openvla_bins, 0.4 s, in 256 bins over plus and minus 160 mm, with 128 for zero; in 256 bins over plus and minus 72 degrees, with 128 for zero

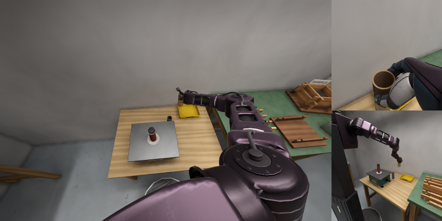R 119 -107 829, -42 16 89, 70 -57 43, 37, tips 13 16 104, 18 65 105, 3 65 105, -11 59 102, -23 61 92. Base. Head -25 53. Camera 929, 0 -60 -80

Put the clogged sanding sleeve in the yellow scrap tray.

188 98 144 127 135 136 70 128 128 128 128 128 128 128 128 128 128 128 128 128 128 128 128 128 128 128 128
